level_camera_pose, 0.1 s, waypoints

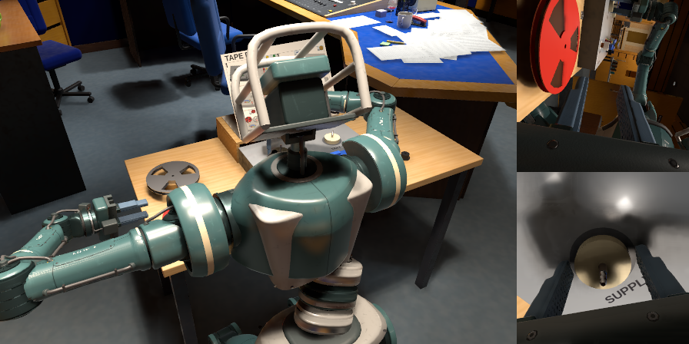R 63 754 1160, 0 100 0, 100 0 2, 68. L -323 705 809, 84 15 52, 16 -99 1, 32. Base. Camera 838, -1 59 81, 100 2 0
R516688540500600500600500502068 L419676452584515552516401501032 B500500500

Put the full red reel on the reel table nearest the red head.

L421677453584500555500400500033
